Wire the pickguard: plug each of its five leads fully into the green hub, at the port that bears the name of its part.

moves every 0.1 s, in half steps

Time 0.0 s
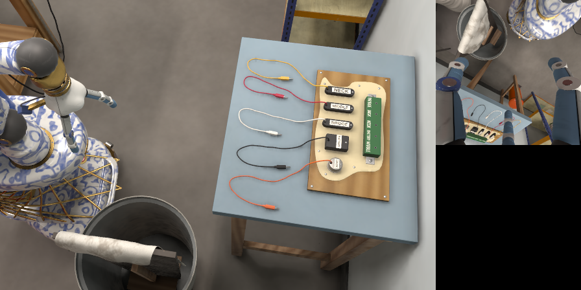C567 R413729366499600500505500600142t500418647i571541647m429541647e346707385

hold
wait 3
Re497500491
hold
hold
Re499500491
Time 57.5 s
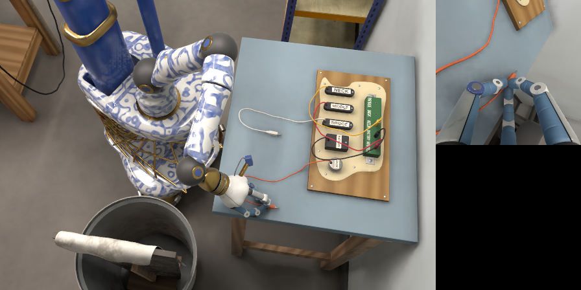C567 R527787326575564485514462409002t500490646i507504645m491506646e498731414

R502488501
R505472504497498501500
R508456507493496502500
R519442519484488505500
R535434530472476510500e498488546
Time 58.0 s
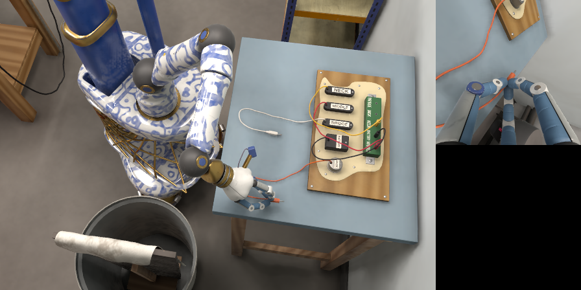C567 R531776329574565484522454414002t500490646i506504645m491506646e496729418

R550434543458466514500e505494556
R558440550448458517500e508498563
R564450556443452520500e508502563
R568458557443450520500e510508562
R571466560443450522500e511512558
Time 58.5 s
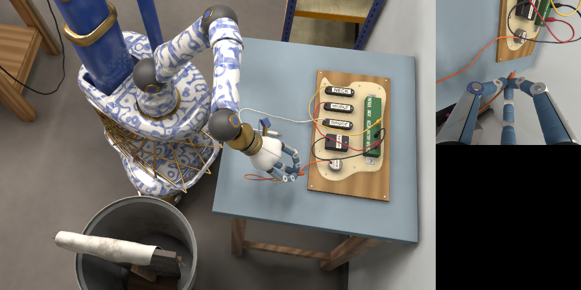C567 R547762344570569480559429462002t500490646i506504645m491506646e498729435

R573470563445448523500e512514556
R574474565447448523500e512518550
R575480563447448523500e511520545
R575484563447446523500e510520541
R575486563447446523500e512520535
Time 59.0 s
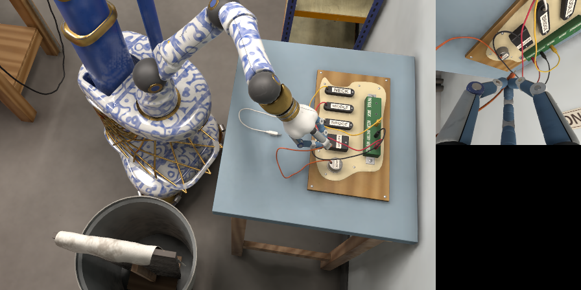C567 R567756361565573477576443532002t500490646i506504645m491506646e501734448

R576490564449446524500e513524531
R576494564450446526500
R575498563450446526500
R575502563452444527500
R577506562452444527500e519526506
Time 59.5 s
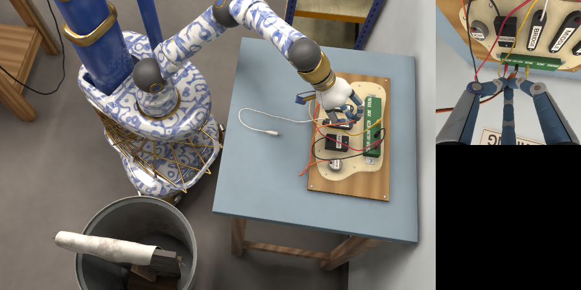C567 R585756377559576474557483581002t500490646i506504645m491506646e504740454

R578510560454444527500e521530500
R574516559459446525500e520528496
R565522552464452522500
R556528543471462518500
R545532531479474512500m501497499
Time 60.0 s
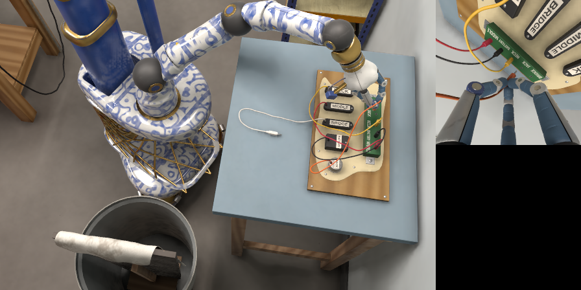C567 R605762392554579471511528595002t500490646i506504645m491506646e510747452

R532530518490486505500
R520528510
R508518502
R502508501m503499499
hold
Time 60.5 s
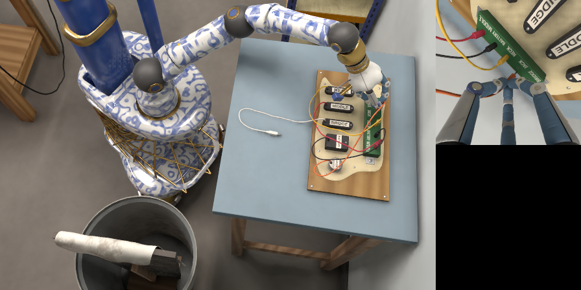C567 R608767394554579471507530595002t500490646i506504645m491505646e512751453

hold
hold
R500500500
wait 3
R500500500498500499500
R501502498496498499500
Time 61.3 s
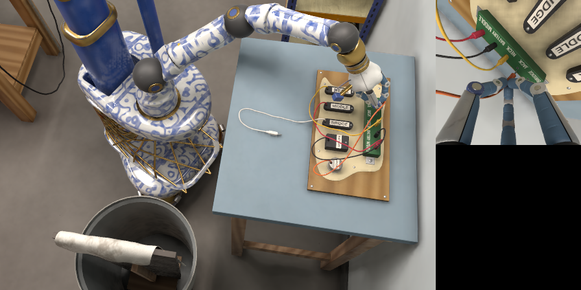C567 R608767394554579471507531595002t500490646i506504645m491505646e512751453

R501504498496498499500
R501506498496500499500
R500506500
R500506500
R500506500498500499500
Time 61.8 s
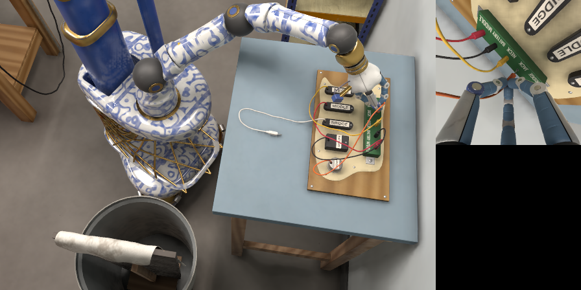C567 R609769394555577469507533594002t500490646i506504645m491505646e512752455

R500506500
R500504500
R498504499
hold
R500502500
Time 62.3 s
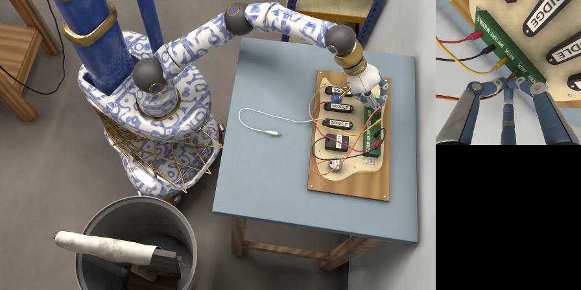C567 R609770394555577468507534594002t500490646i506504645m491505646e512753457

hold
hold
hold
Rt500502499m503498498
R500502500
R500504500i499499499
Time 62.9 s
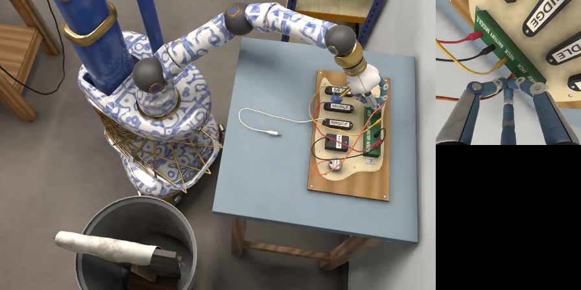C567 R609771394555577468507534594002t500490646i506504645m492505646e512753457

R500508500
R500510500
R500514500t500503499i498499499m503498498
R502518501t500504499i497499499m504498498
R501518503t500504498i496498498m505497497
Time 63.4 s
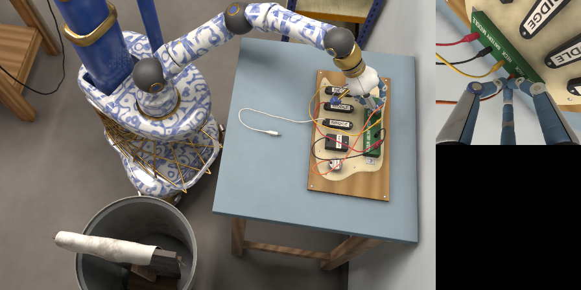C567 R609773394556577468507534594001t500490646i505503644m491504646e512754458

R501520503
R504522501
R504522501501500503500
R504520501
R504522501i498499499
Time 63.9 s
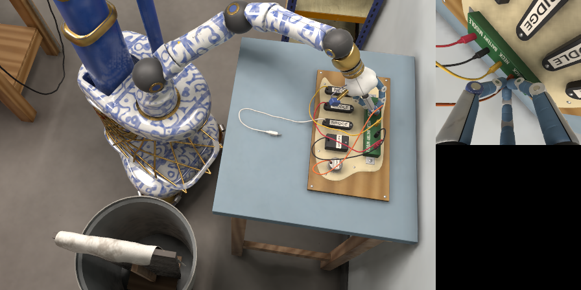C567 R608775394556576468507534594002t500489646i504502644m489503645e512754459

R504522501
hold
hold
hold
hold
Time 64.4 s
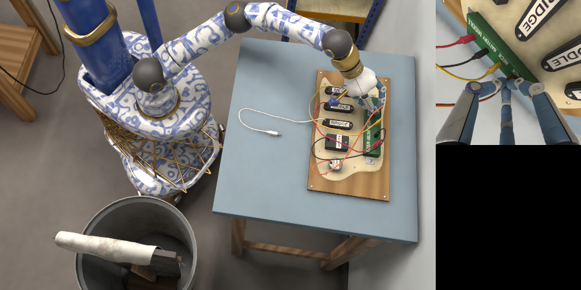C567 R608775394556576467507534594003t500488646i504502644m488502645e512755460

R504512501t500506498
R502506501t500505498m507500498
R500502500t500502500i499500500m502500500
R500502500t500499500i501500500m499500500
R500500500t500498500i502501500
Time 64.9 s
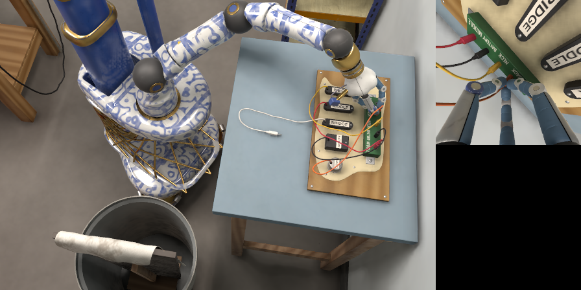C567 R608775394555577468507534594004t500488646i504503644m487502646e512754460

R502498501t500498500m498501500
R500496500t500497500i503502500m498502500
R496492501t500494500i507504501m495504500
R486482504t500493500i510506502m496505501
R477470507t500495500i509505502m497505501e490490512
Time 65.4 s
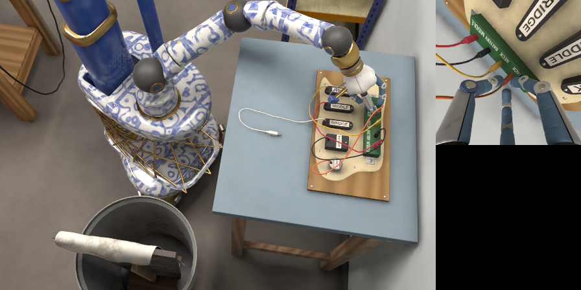C567 R606772395555577468507534594018t500480646i512507645m483506646e511753460

R463462510t500498500i507504502m499504501
R453458508
R441456507505506497500m500502500
R434460503510512495500
R429466499521524488500
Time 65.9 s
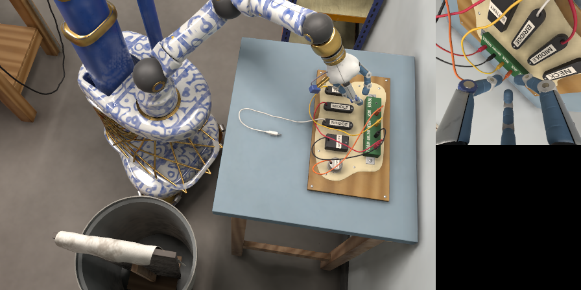C567 R591761397556577469514528595024t500479646i517510646m483510646e504746467

R426470496532540479500e466480534
R423476493542552473500e469486532
R423482493549558469500e468484528
R421488490554560469500e469486526
R422494488556562469500e472488523
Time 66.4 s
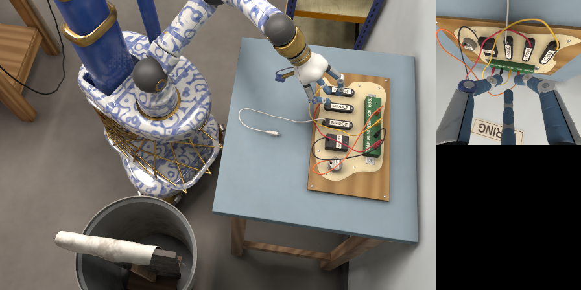C567 R571756394562574472560479577024t500479646i517510646m483510646e494741475

R421500486558562470500e476488518
R421504486558560470500e476490516
R423508484559558472500e479492512
R423514484561558473500e483492507
R426522483561558473500e486492506
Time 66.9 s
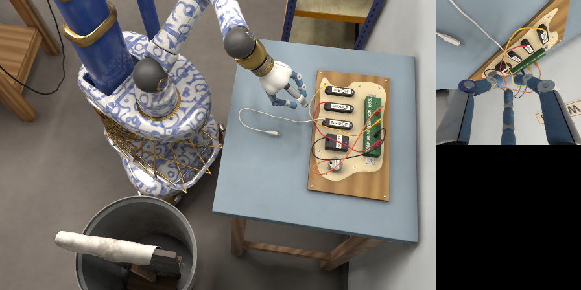C567 R550758390567570477574434512024t500479646i517510646m483510646e488738479

R428528484561558473500e488492505
R432536483562558475500e492492500
R436544484564556476500e497494497
R448552486564554476500e500494492
R457556489563552478500e501492490
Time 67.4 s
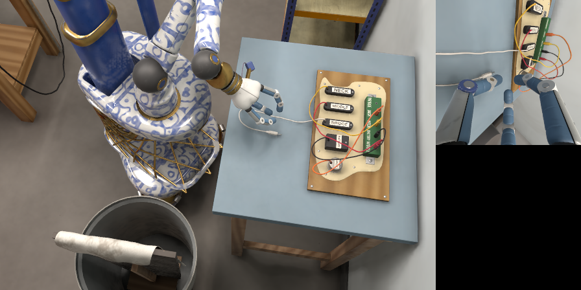C567 R533769386572566481544435438024t500479646i517510646m483510646e486736479

R471554493558548481500e503494490
R481548494553544483500e503494490
R490540497540532487500e502496492
R496528499526520491500e504498495
R498516499
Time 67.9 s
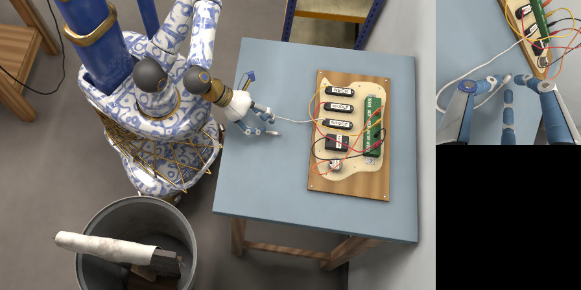C567 R530780386575564484513461409024t500479646i517510646m483510646e486735477

R500508500502502501500
R500504500
R500502500500500500500
hold
hold
R504502495
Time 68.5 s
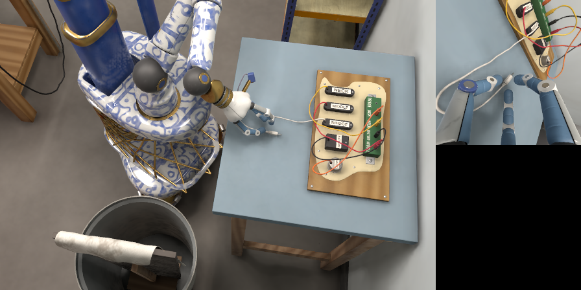C567 R530781386575564484513462409024t500479646i517510646m483510646e486735477

R505504491500502500500
R505508489
R507512490500502500500
R507514492500502500500
R504514495500502500500t500502500i498499500m502499500
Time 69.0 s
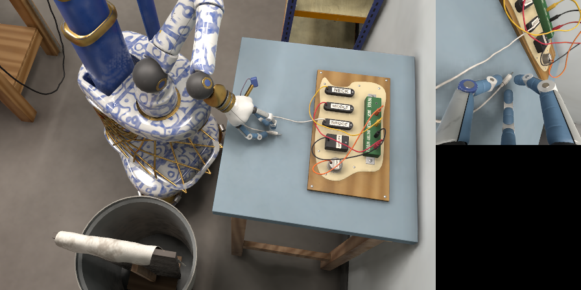C567 R532784383575564483511462408024t500479646i517510646m483510646e488734475

R501512498t500502499i497498499m503498499
R501512498m503498499
R498510499t500504500i497498500m503498500e506506500
R498506499t500503501m503498501
R500504500i498499501
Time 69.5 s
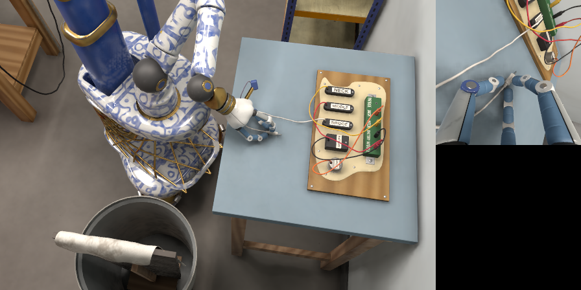C567 R532786383575564482511462408017t500483646i514508646m486508646e489735474

R500504500t500503501i497498501m504498501
R500504500t500503501i496498501m504498500
Rt500503501i496498500
R503504499t500501500i496498498m504497498
Rt500502499i496497498m505497498
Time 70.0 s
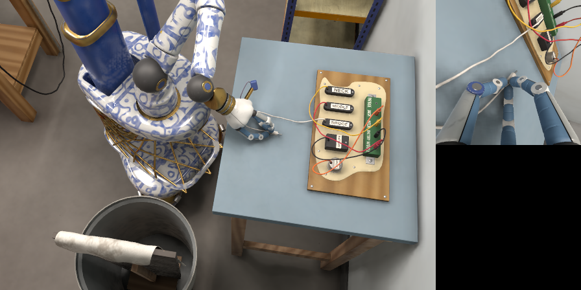C567 R532787383575564482511462408005t500490646i509505647m491506647e489735474

Ri496498498m505497498
hold
hold
R500496500
R502488501
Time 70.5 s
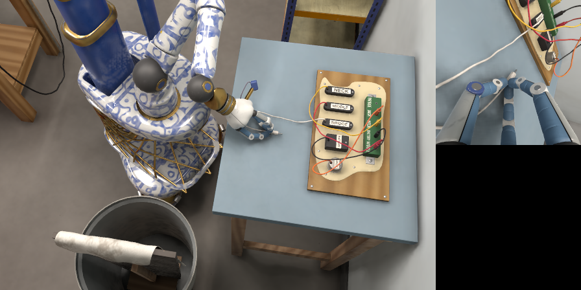C567 R532787383575564482511462408002t500490646i507504645m492505647e489735474

R506468502495496503500
R511450504486490504500e496504511
R525436508472478510500e500510515
R541430511457464518500e500512515
R554432515445452523500e503512511
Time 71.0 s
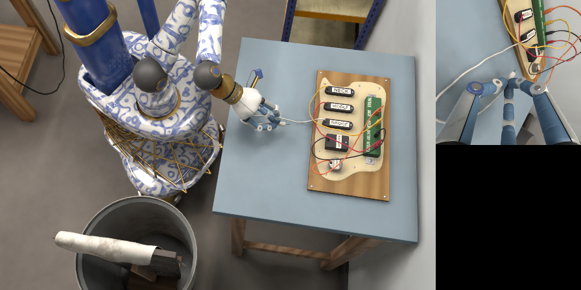C567 R537773384572566481529446421002t500490646i507504645m492505647e488737477

R566438518436446524500e506512508
R575448521433442525500e509512505
R581456523435440526500e513512500
R581464521437440526500e517510493
R585470522439440527500e518510489
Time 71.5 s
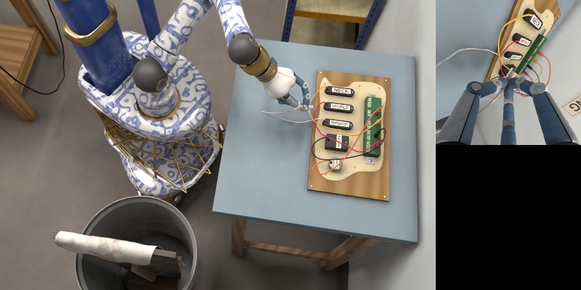C567 R555761389567571478568429481002t500490646i507504645m492505647e491740478

R587476523439438529500e521510486
R586482525439436527500e524512482
R589488524441436528500e528512477
R589492524442436530500e530512472
R590498522442436530500e534514466
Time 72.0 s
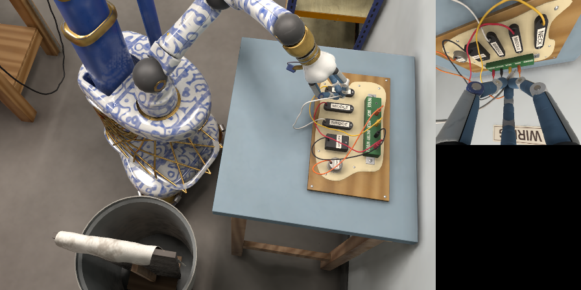C567 R581756397561575474568468566002t500490646i507504645m492505647e498743472

R590506522444436531500e535516461
R588514521448434532500e535518456
R584520518451436531500e538522451
R573528514459446525500
R560536510469458518500
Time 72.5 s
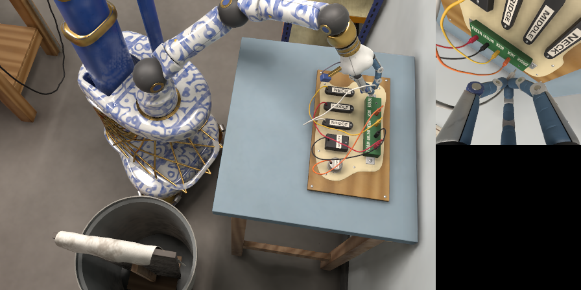C567 R603760402554579471520521596002t500490646i507504645m492505647e509748459

R541536504482474511500
R525532501492488504500
R510520501498496499500
R503510499
R501502498
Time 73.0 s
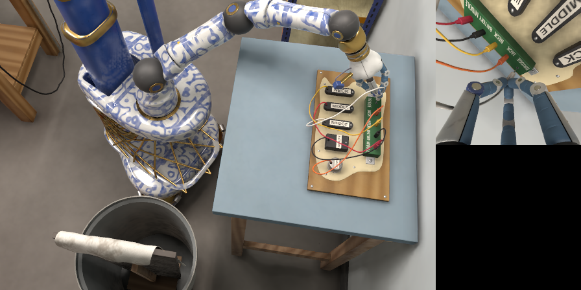C567 R610767403554579471507531595002t500490646i507504645m492505647e511752457

hold
hold
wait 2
R501502498503500499500
R501504498505500497500
R501506498505500497500
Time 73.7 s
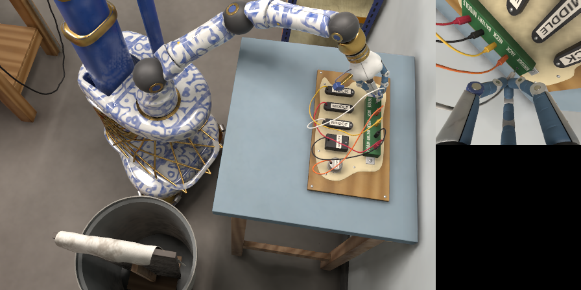C567 R610768403555579472507529596002t500490646i507504645m492505647e511752457

R501506498503500497500
R501506498
R500506500
R500506500
R500504500
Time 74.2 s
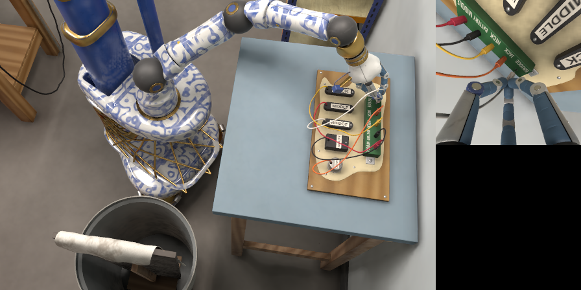C567 R610769403556578473507527596002t500490646i507504645m492505647e511752458

R500502500
R500502500
hold
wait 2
R500502500t500502499i498499499m504497498
hold
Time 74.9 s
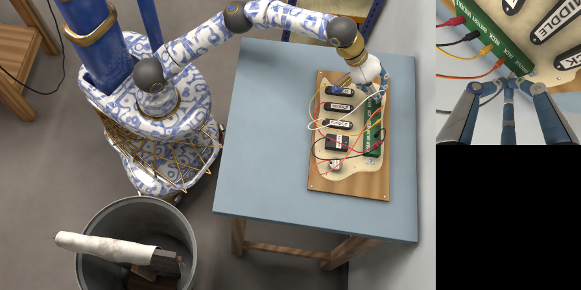C567 R610770403556578473507527596002t500490646i507504645m492505647e511753459

R500504500
R500508500
R500512500
R500514500t500503499i497499499m505497497
R500516500t500504498i496498498m506496496
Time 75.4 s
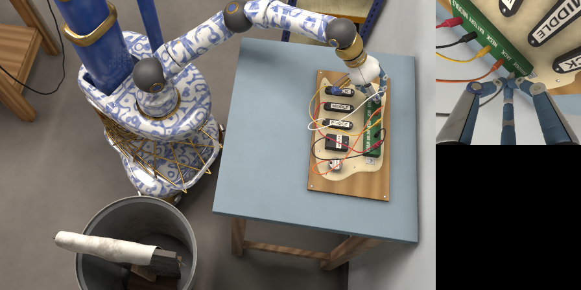C567 R610772403556578473507527596002t500489646i506503645m492505646e511753460

R501518503t500505498m507496496
R501520503
R504522501
R504522501
R504520501
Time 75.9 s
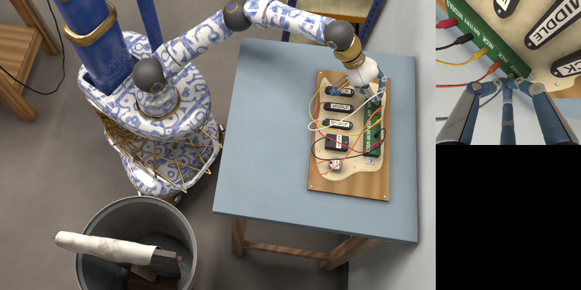C567 R610774403557578473508528596001t500489646i505503645m491503646e511754462

R504522501
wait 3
R506522502
hold
hold
R504514499
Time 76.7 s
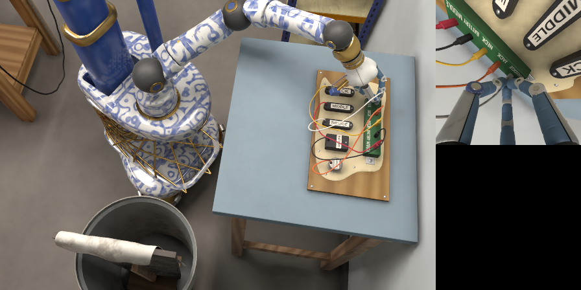C567 R610774403557577472508528596001t500489646i505502644m490502646e511755462

R502506501t500504499i498499499m507499498
R500504500t500501499i499500499m502499499
R500504500t500499500i501500500m499500500
R501502498t500499500i501501500m498501500
R500498500t500498500i502501500m498501500
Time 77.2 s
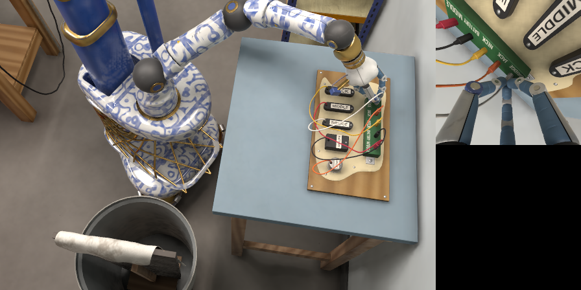C567 R610774403556578473507527596004t500488646i506503644m489503646e511754461

R493490502t500497500i503502500m497502500
R485480508t500494500i507504501m494504500
R470464516t500493500i509506501m493506500
R459450525t500495500i509505501m495505500e475478526
R450444526i506504501e472476529
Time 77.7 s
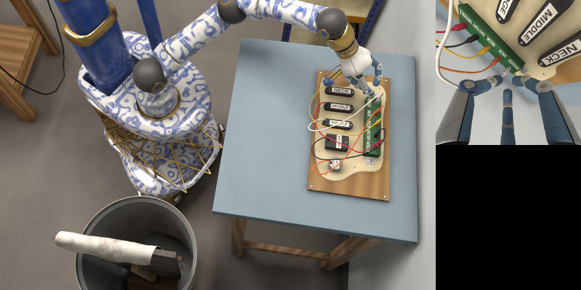C567 R602765407556578473507527596022t500480646i515508645m483509646e507750465

R450444526t500498500i505503501m498503500e468474528
R449444528t500493500i508505501m494505500e467472525
R449446528t500487500i512507501m489507500e468474523
R449448528t500486500i512507500m488507500e468476521
R450450524e469476518
